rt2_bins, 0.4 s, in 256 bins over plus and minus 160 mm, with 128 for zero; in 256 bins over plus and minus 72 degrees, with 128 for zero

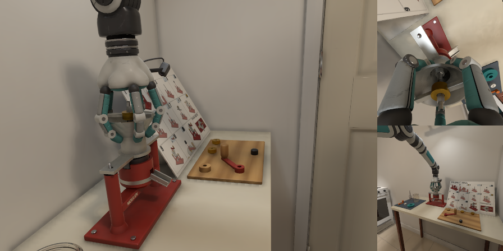R 698 -248 171, 0 2 -100, 24 97 2, 47, tips 0 -32 145, 28 -9 145, 19 25 145, -18 26 145, -30 -9 145. Base. Camera 624 274 320, -7 -96 -27, -99 9 -6

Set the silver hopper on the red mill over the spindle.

0 128 128 125 128 128 128 204 128 126 129 131 127 130 129 130 130 126 130 130 125 127 130 128 128 128
